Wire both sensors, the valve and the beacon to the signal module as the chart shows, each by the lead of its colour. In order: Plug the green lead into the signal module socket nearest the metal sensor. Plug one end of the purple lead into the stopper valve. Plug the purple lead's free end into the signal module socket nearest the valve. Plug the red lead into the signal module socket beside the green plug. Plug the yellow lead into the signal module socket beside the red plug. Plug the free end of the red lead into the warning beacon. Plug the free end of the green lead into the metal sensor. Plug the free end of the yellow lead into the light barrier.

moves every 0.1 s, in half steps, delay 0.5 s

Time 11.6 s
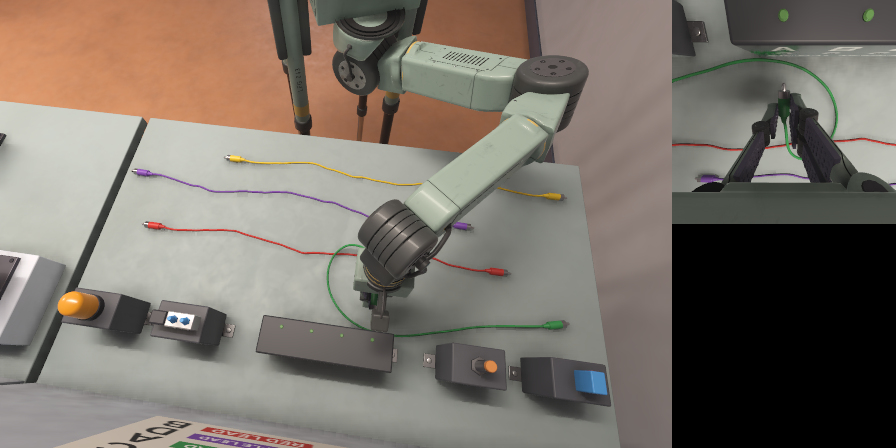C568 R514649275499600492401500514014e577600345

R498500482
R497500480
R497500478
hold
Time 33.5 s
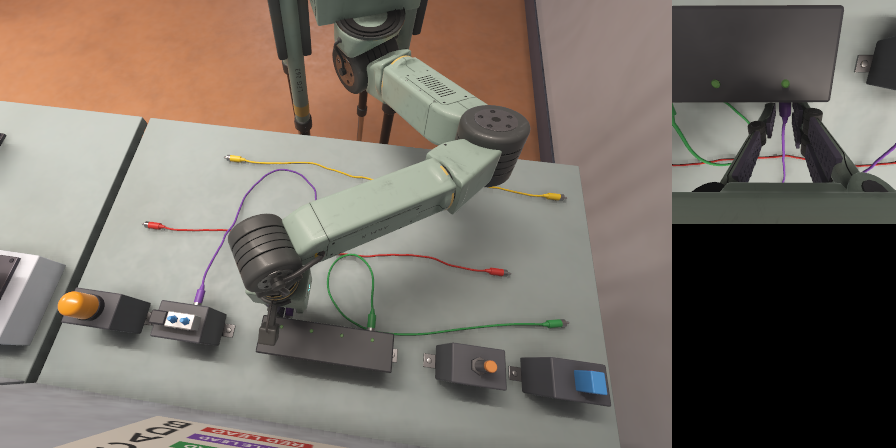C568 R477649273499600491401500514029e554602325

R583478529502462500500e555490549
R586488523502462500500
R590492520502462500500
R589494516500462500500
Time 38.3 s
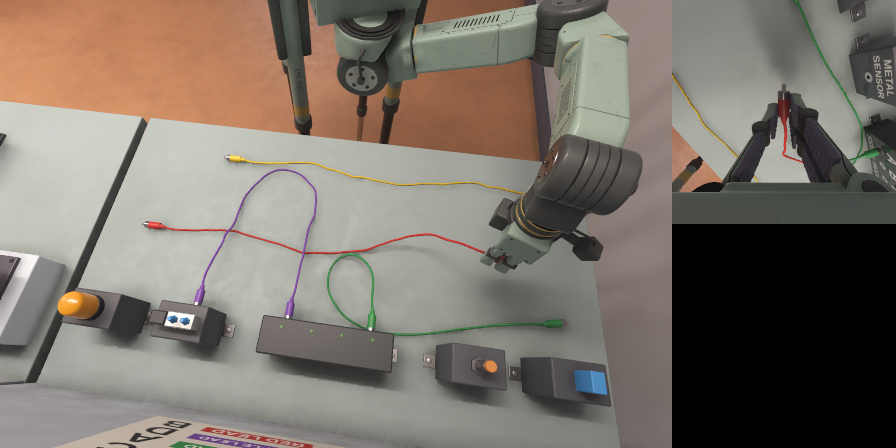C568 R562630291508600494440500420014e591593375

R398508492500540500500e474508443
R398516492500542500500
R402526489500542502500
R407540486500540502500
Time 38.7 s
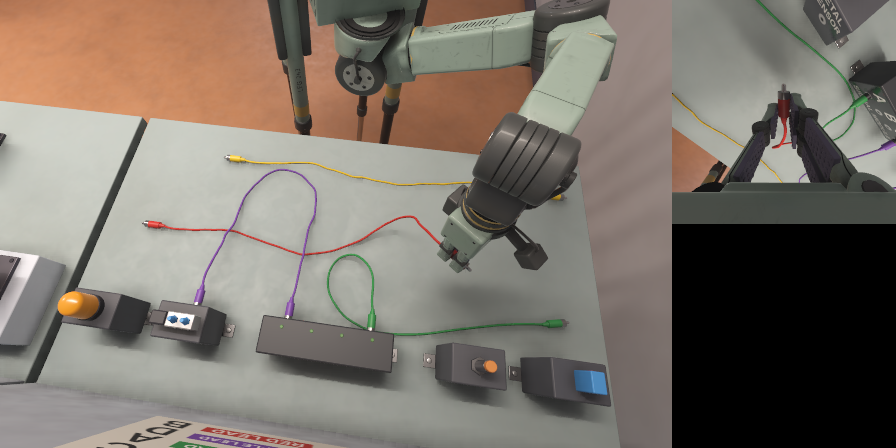C568 R541625290506600493420500441014e586590366

R417554485500540502500
R433570485500540500500
R449580485498542500500
R472572488498540502500
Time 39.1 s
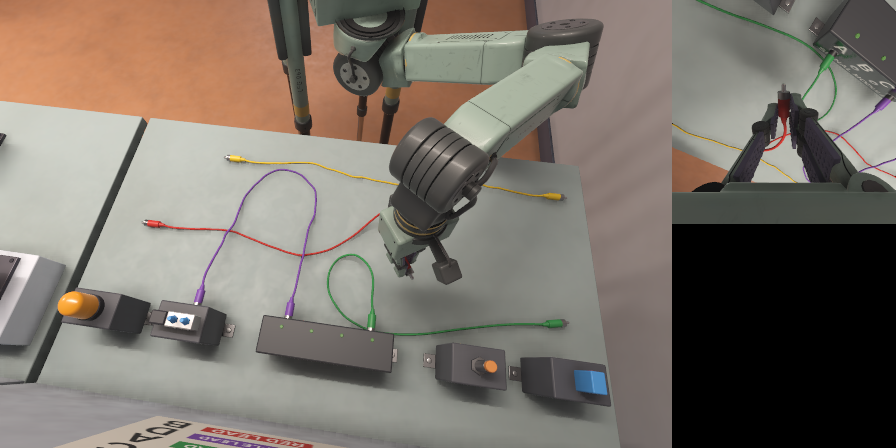C568 R519628288503600492406500467014e580592354

R487554492500538502500
R497530494500524502500
hold
hold
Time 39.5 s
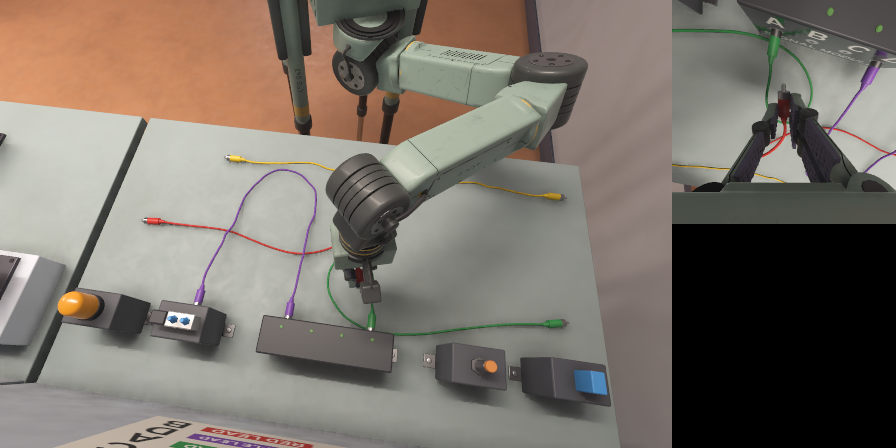C568 R505642285501600491400501496014e575598343

hold
R500500500
hold
hold
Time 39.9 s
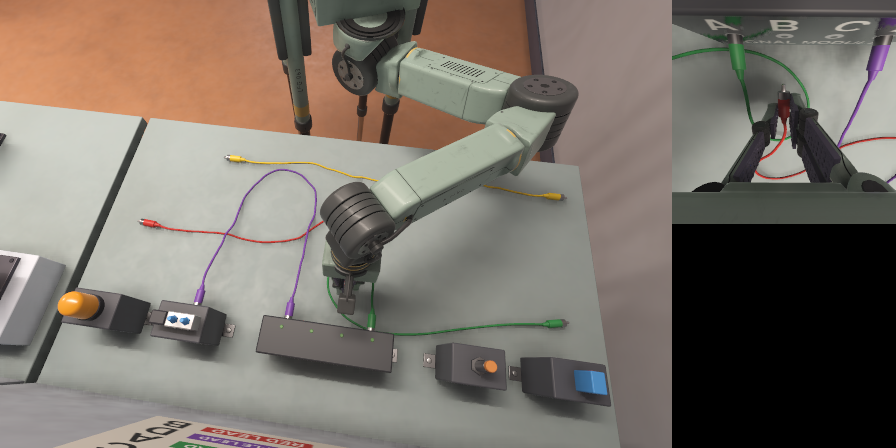C568 R503649284498600491401500514014e576604341

hold
hold
hold
R498500486
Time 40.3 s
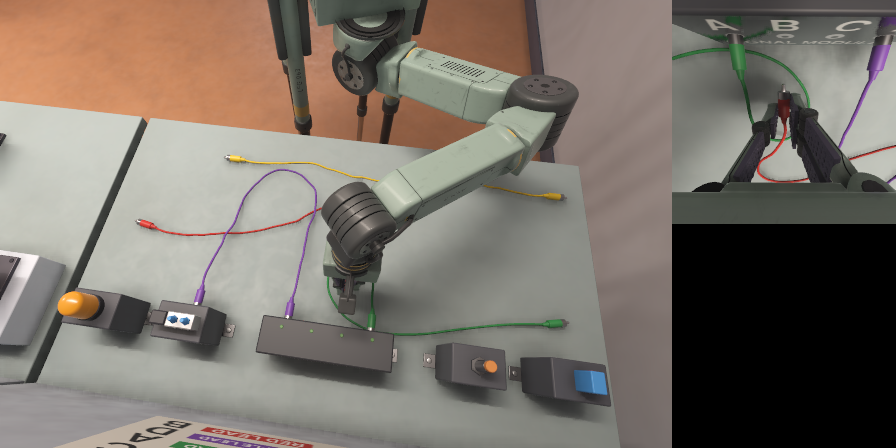C568 R503649284498600491401500514014e576604341

R494500473500500498500
R493500461500502498500
R495500460
R495500466
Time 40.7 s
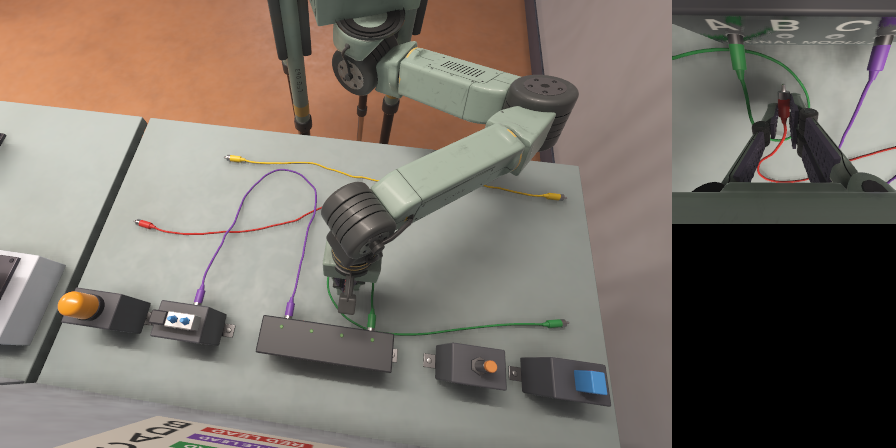C568 R503649284498600491401500514014e576604341

R496500474
R497500480
R498500484
R498500484
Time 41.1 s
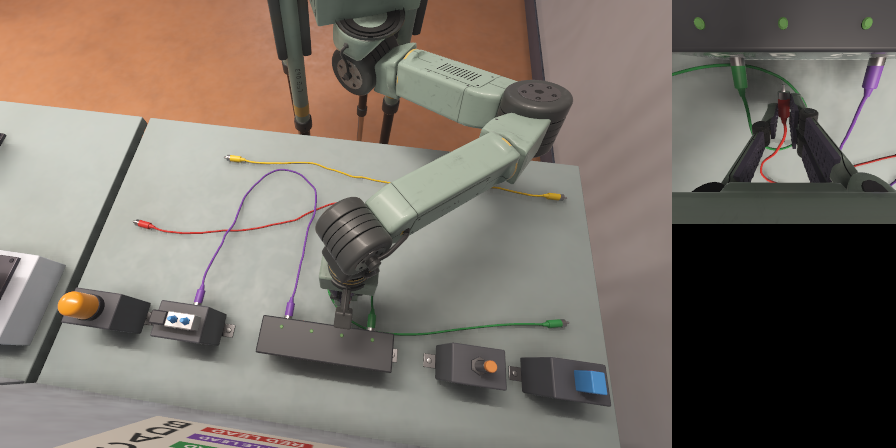C568 R502649277499600492401500515014e572604337

R498500484
R498500482
R497500480
R498500482
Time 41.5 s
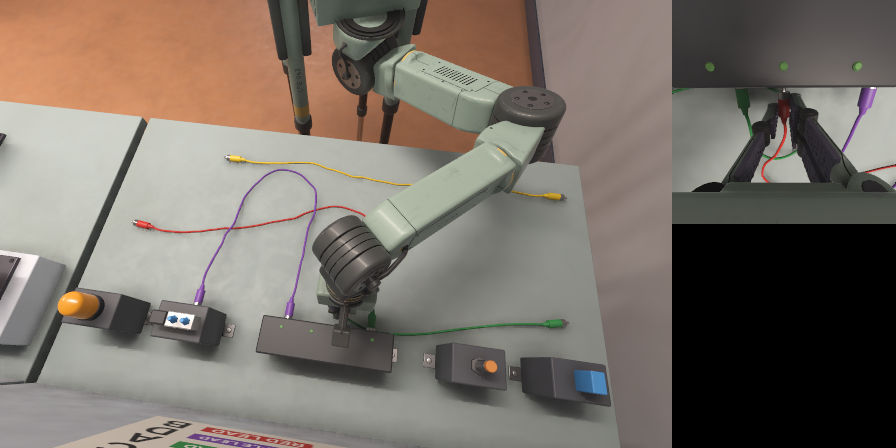C568 R501649272499600491401500515014e570604335

R498500488
hold
hold
R499500496
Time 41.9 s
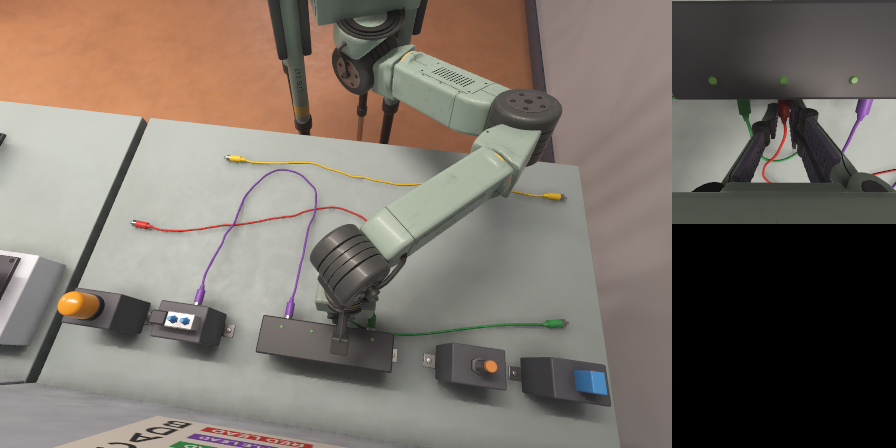C568 R501649270499600493401501515014e568604334

R500500502
R501500504
hold
hold
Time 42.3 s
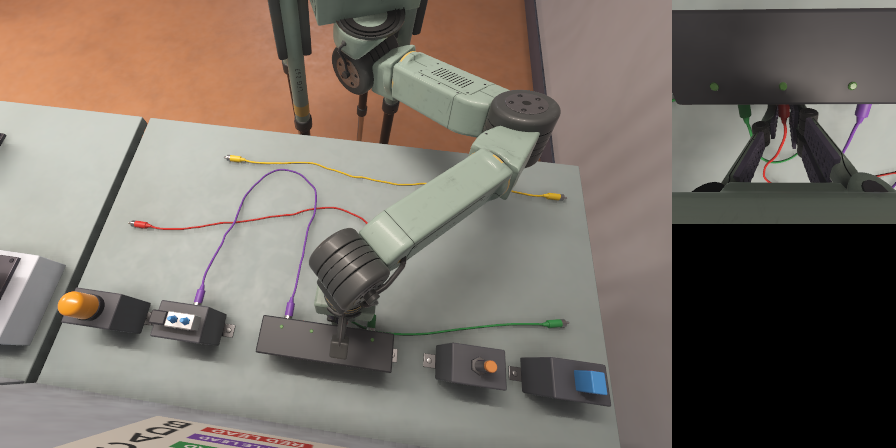C568 R501649270499600493401501515014e568604333

hold
hold
hold
hold
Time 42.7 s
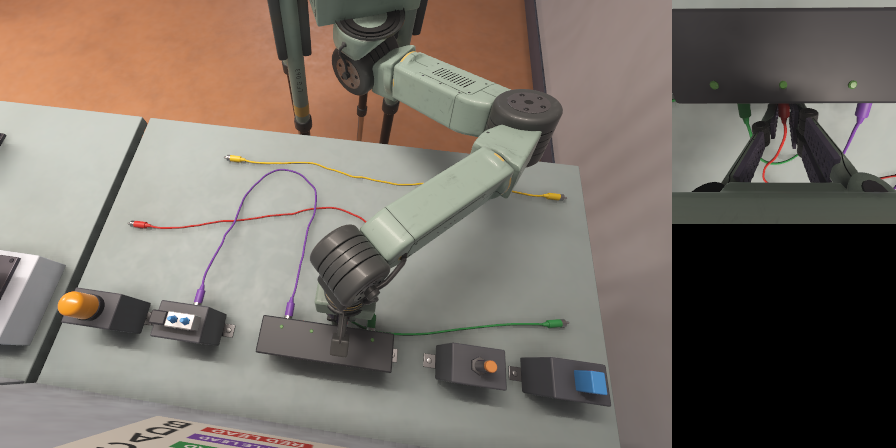C568 R501649270499600491401500515014e569604334

hold
hold
hold
R500500500500500500516
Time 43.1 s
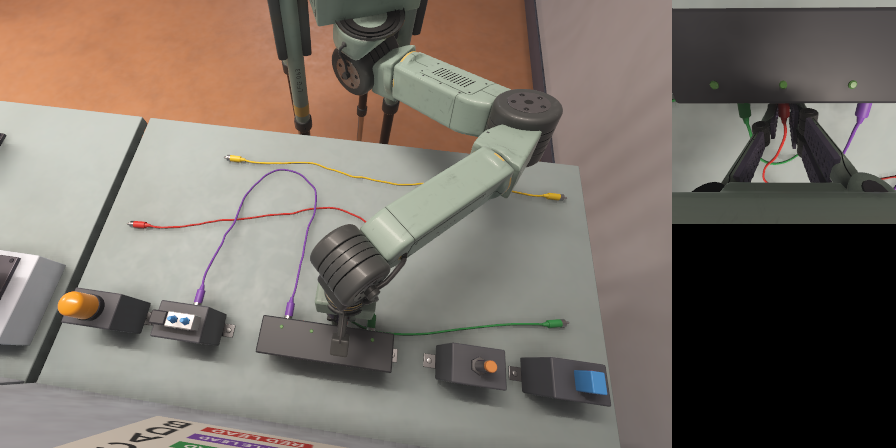C568 R501649270499600491401500515014e569604334

hold
R500498500
R501494504
R499482520500508500500
R495470539500516500500
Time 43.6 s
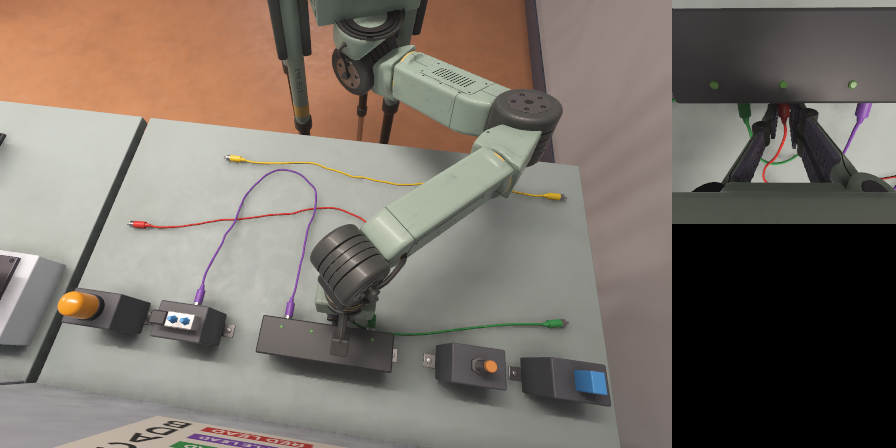C568 R501649270499600491401500515014e569604334

R484462561500526500500
R472464575500534500500e512492514
R462472580502538500500e509498509
R457480583502538500500e505500503
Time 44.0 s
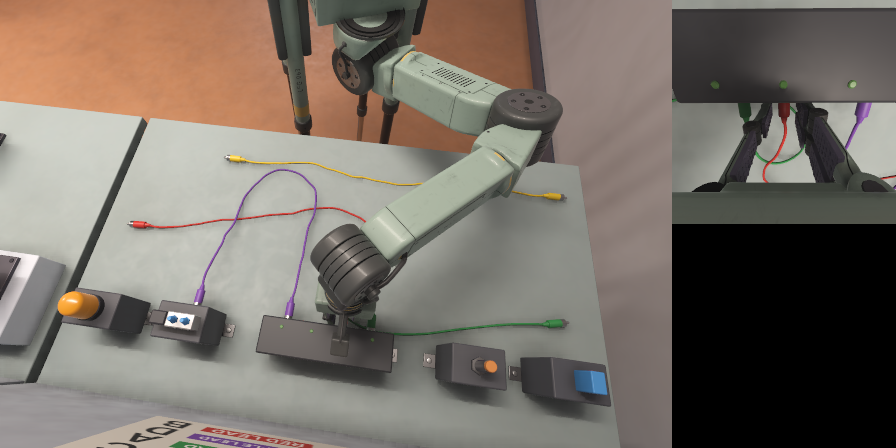C568 R501648270499600491401500515030e569603335

R453486581502536500500
R449490582502538500500
R446494580502538500500
R444496580502538500500
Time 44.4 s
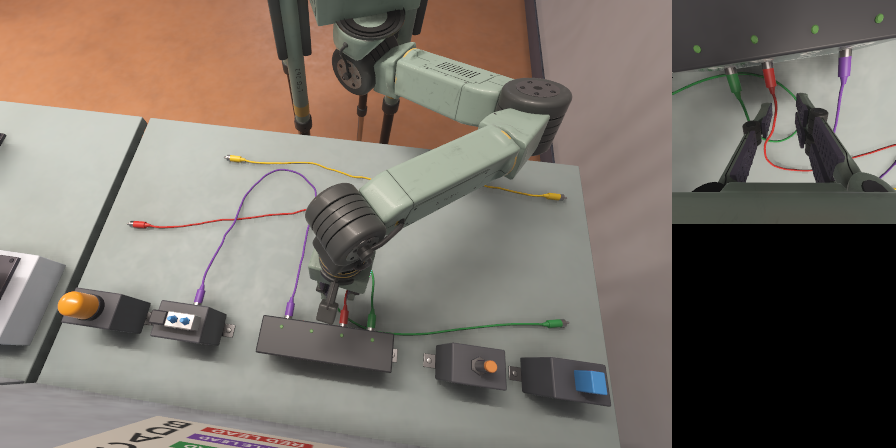C568 R497641284497600490406501535030e572601338

R442498581502538500500
R444502578502538502500
R442504579502538502500
R442504577502538500500
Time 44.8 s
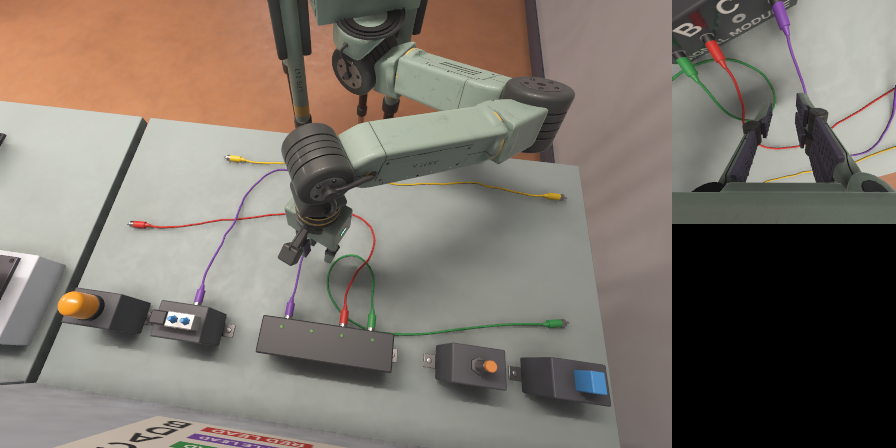C568 R487638300495600492419501558030e571601338

R440502579502538500500
R442504577502538502500e449500467
R442504577502538502500e443500465
R440506577502538502500e435494467
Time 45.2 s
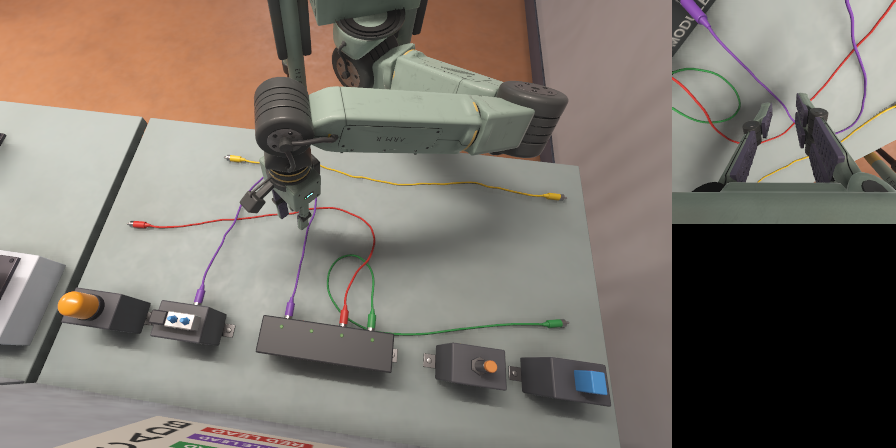C568 R476638317493600494437501578030e566600334

R440506577500538500500e429488469
R442510577500538500500e423490470
R444518576502538500500
R447526570502538502500
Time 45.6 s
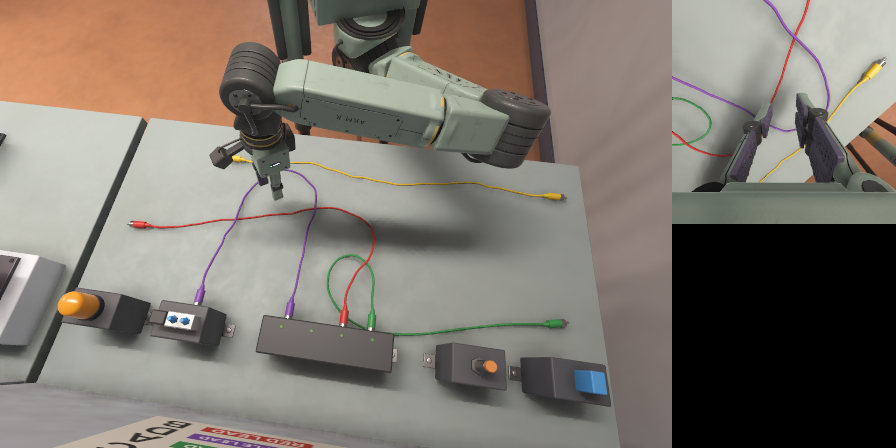C568 R464639333492600496461501592030e555598327

R461534552502538502500
R476536532500534502500
R490524514500522502500
R497510505
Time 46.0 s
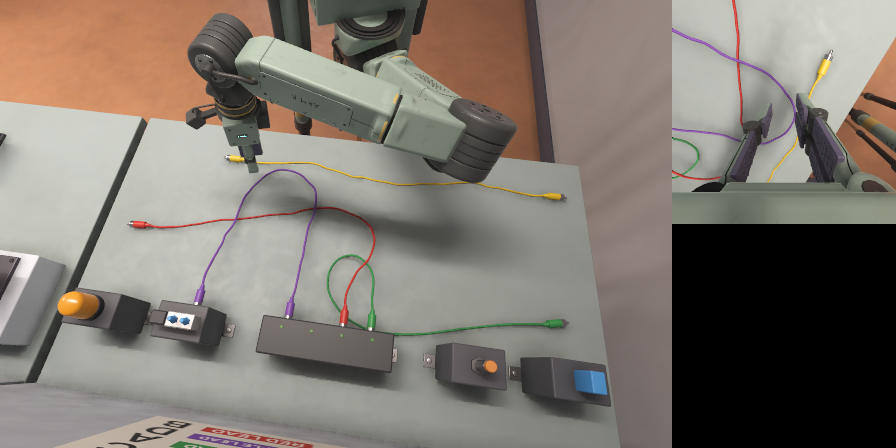C568 R450641351492600499491501600030e539596321

hold
hold
R488514500
R476530499
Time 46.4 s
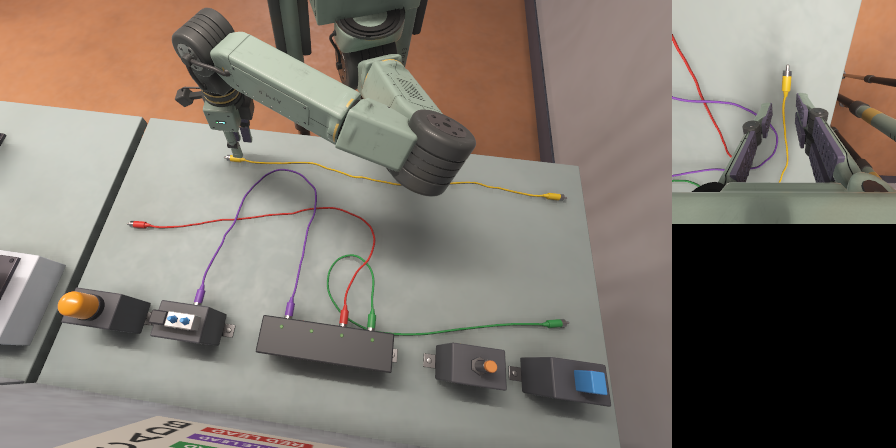C568 R445647359492600501512500599030e530598317

R476544501
R486546500
R494538501
R498528500500500500470
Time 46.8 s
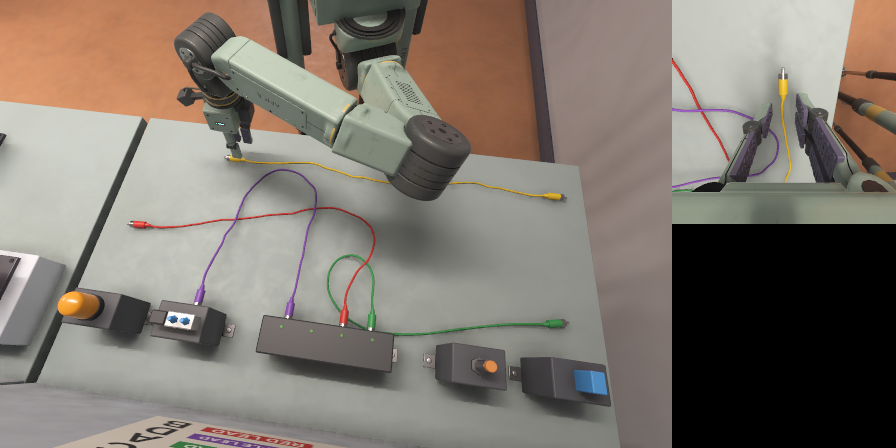C568 R444648359491600501514500599030e529599317

R500516500
hold
hold
R500500500
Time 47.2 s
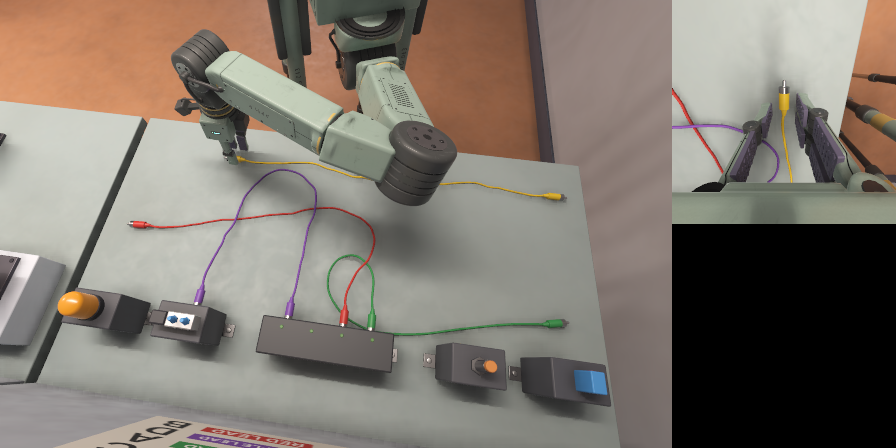C568 R440658359491600501514500599030e525601316

hold
hold
R500476498500490500500
R501450496500480500500
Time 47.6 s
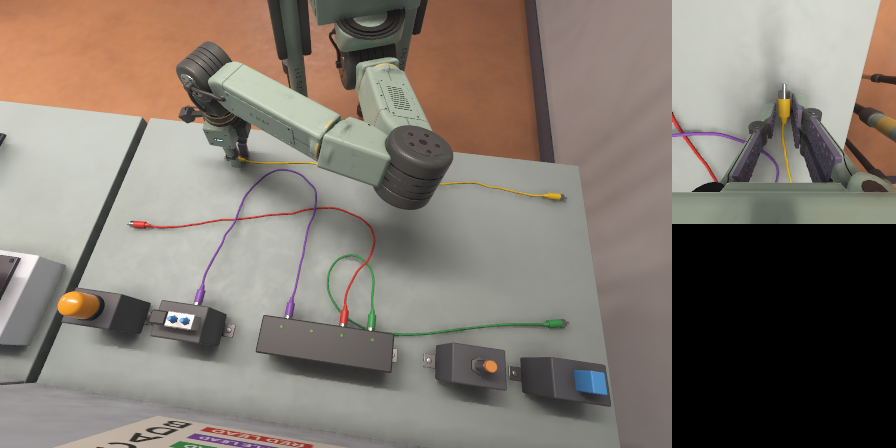C568 R440660359491600501514500599015e525602315

R509422489500470500500e514470514
R515410480500466500500e515492506
R526410466500464498500e525490509
R534416455502462498500e541480517
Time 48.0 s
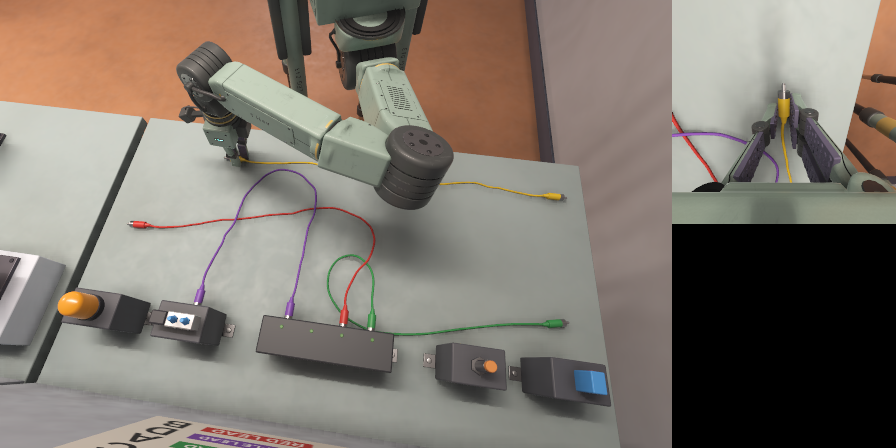C568 R440660359491600501514500599014e525601316

R542428442500462498500e556478523
R549440431500462500500
R556456424500462498500
R560468421500462498500
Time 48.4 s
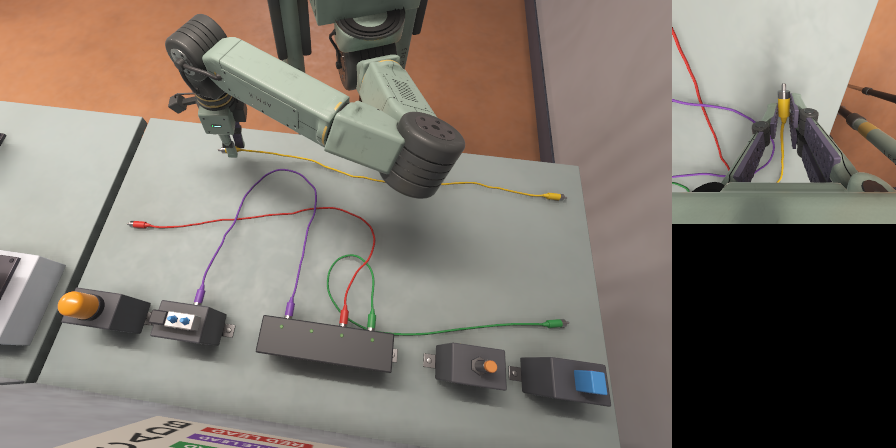C568 R442643356490600499492500600014e529597318

R563480417500462498500e570488537
R561488415498462500500
R563496415498462498500
R561502415500464498500
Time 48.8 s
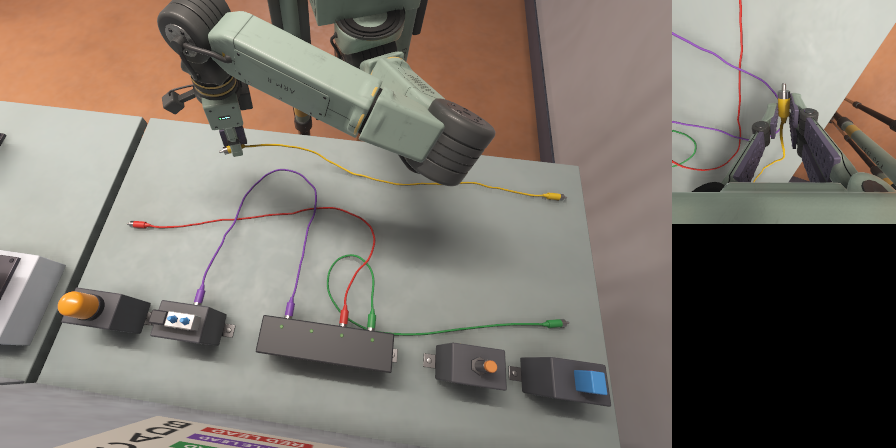C568 R451629343491600497466499594014e542594323

R561506415500464500500
R561512415498462500500
R561520415498462498500
R559528415498462498500
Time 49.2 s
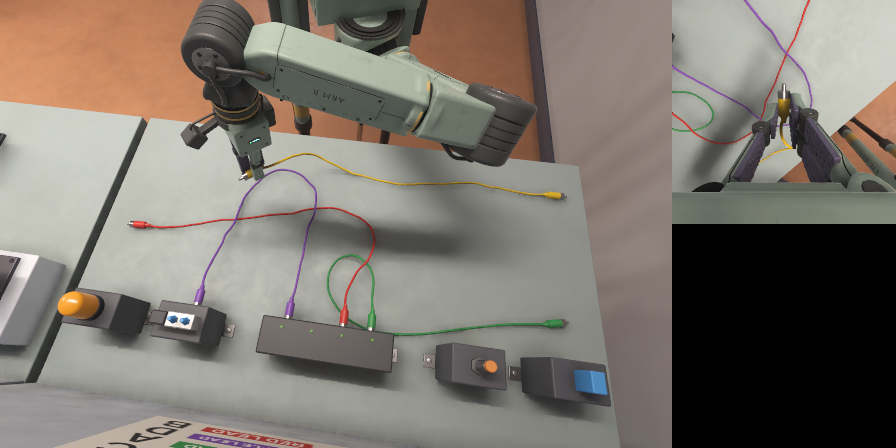C568 R466625324493600495438500579014e555593330

R552540420498462500500e523522507
R547550427498464500500e518528502
R538566436500464498500
R527576448500462498500
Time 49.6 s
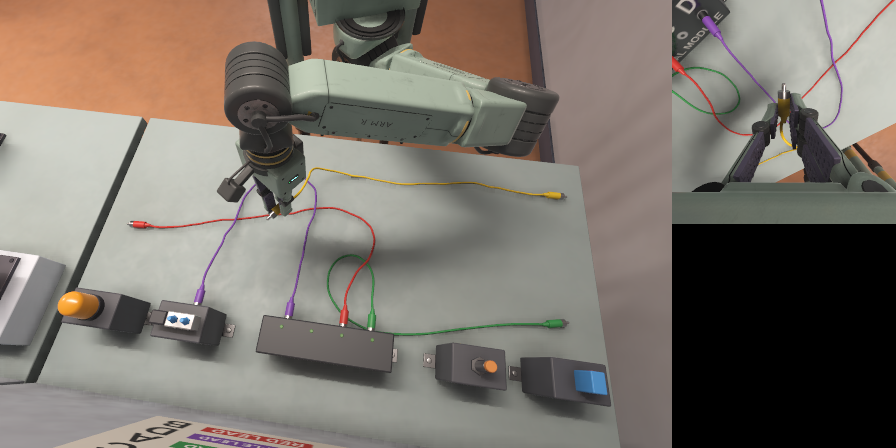C568 R477627308494600494422499562014e564596334

R515572466498462500500
R505558481498464500500
R499532494498478500500
R498512498
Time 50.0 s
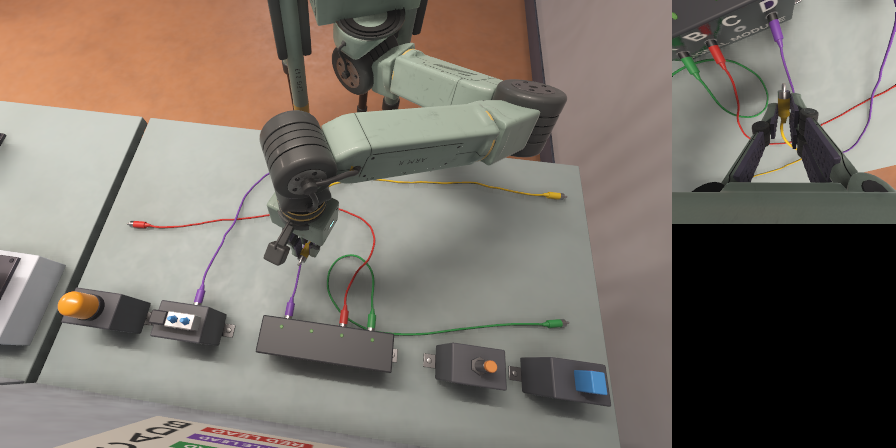C568 R488635292496600493408500540014e568601335

hold
hold
R498500486
R496498470
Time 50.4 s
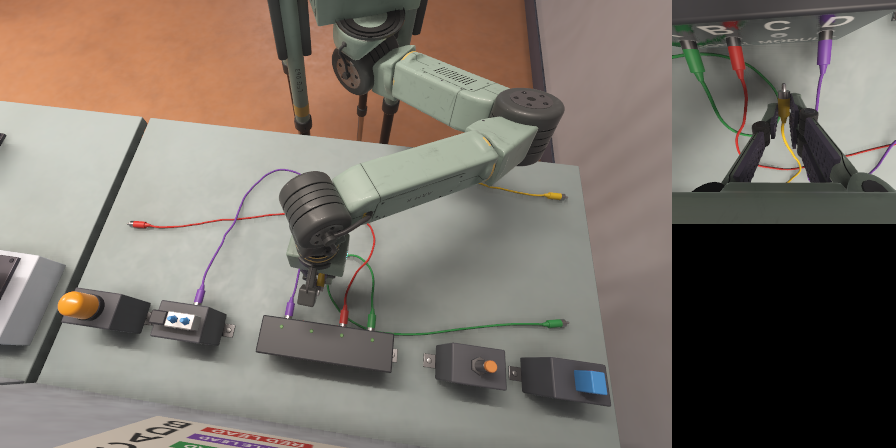C568 R491649286499600492401500514014e569604334

R495500460
R497500460
R495500466
R496500472498502500500
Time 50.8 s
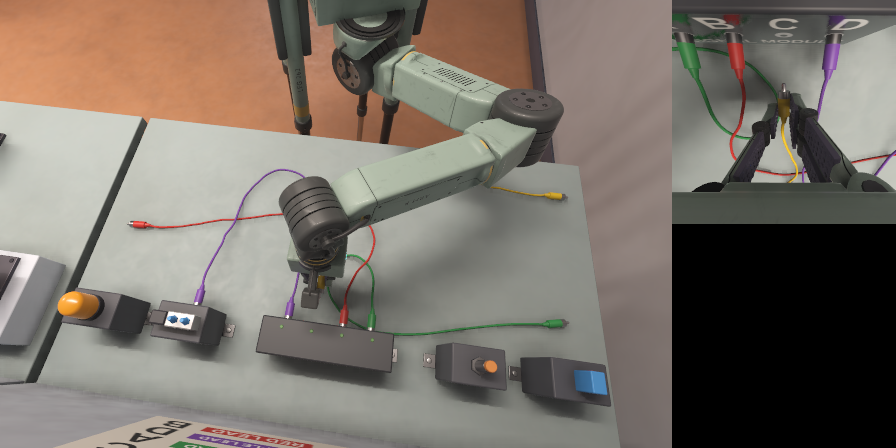C568 R490649284499600492401500514014e568604334

R497500480
R498500484
R498500486
R498500484
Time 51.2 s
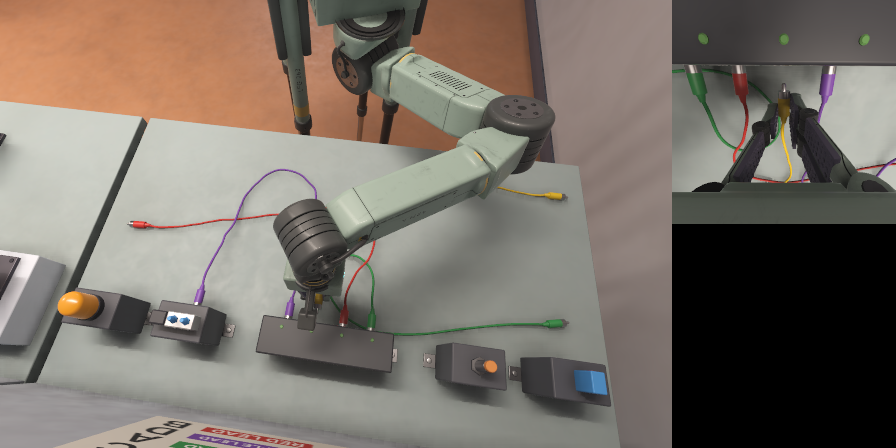C568 R489649276499600492401500514014e564604331

R497500480
R497500478
hold
R498500488
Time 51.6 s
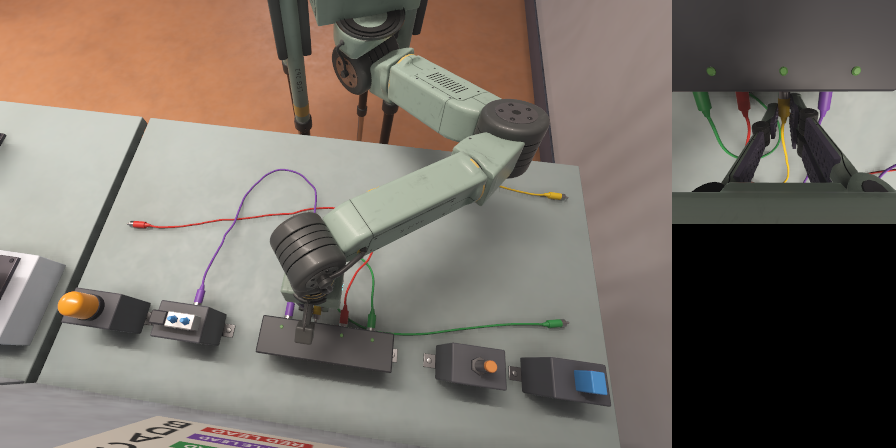C568 R489649273499600492401500514014e563604329

hold
hold
R499500496
R500500502
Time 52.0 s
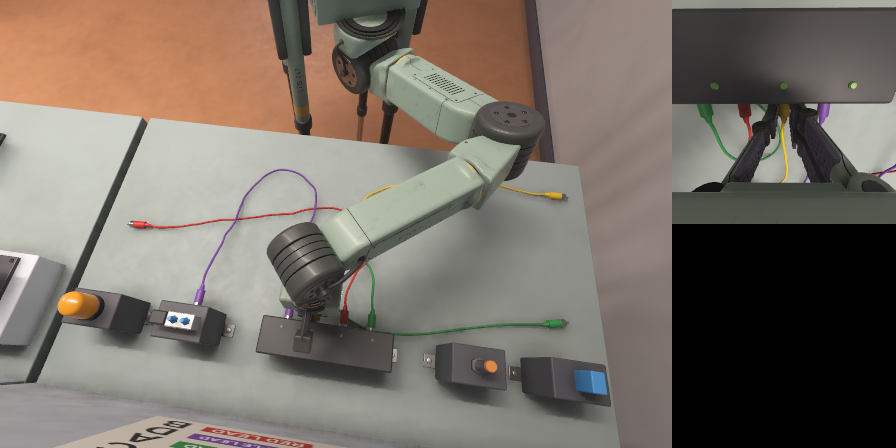C568 R489649272499600493401500515014e561605328

R501500504
hold
hold
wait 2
R500500500502500500516
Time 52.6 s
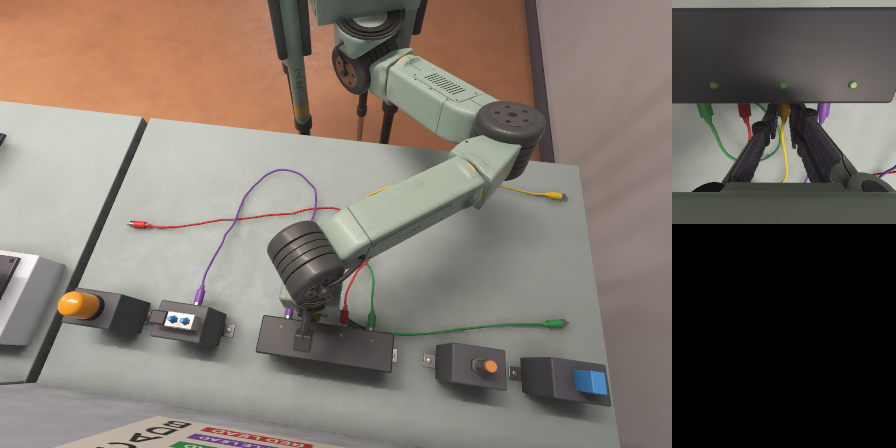C568 R489649272499600491401500514014e562604329

hold
R500498500
R499494504
R495480519500508500500
R489466536500516500500
R467460551500526500500
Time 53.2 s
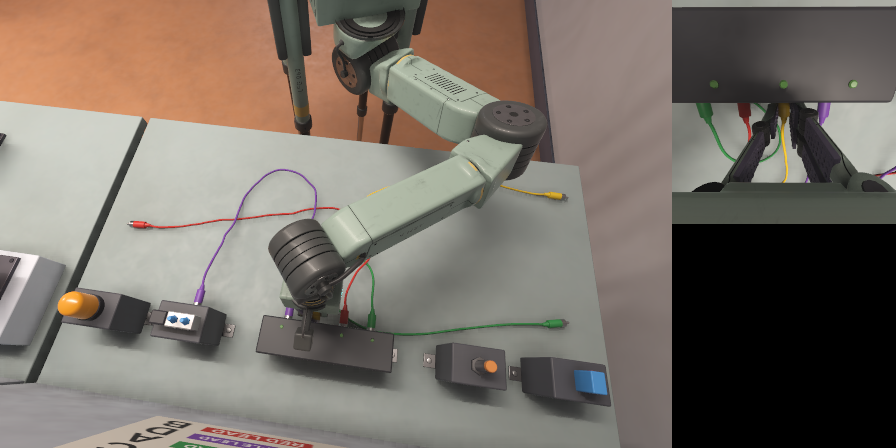C568 R489649272499600492401500515017e562604329

R442460560500534500500
R422470561500540500500e465492481
R413480554500540500500
R408488549502538500500
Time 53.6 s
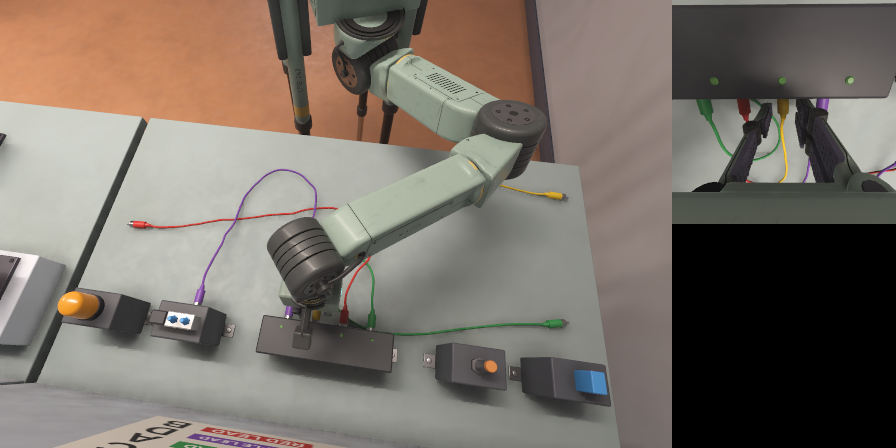C568 R488647274499600492402500518030e562603330

R406492547502540500500
R401496546500540500500
R402500540500538502500
R400502538500540502500
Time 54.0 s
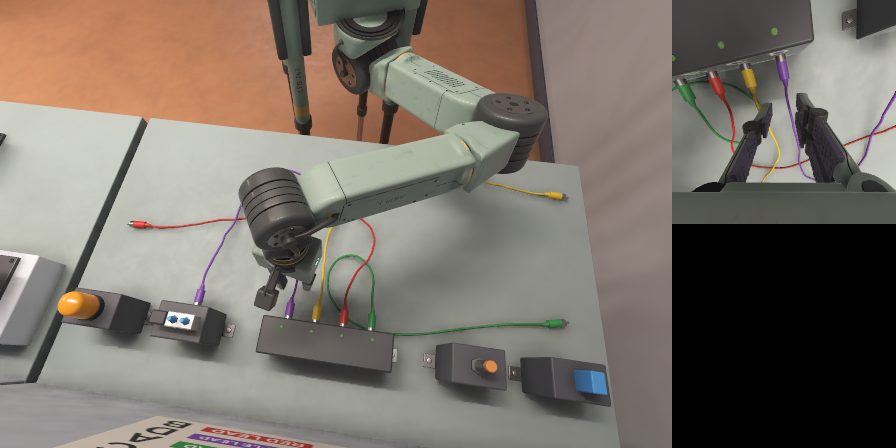C568 R476639286496600492409500541030e556600327

R402504538500540502500
R402504538500538500500
R402504538500538500500
R400504536500540502500
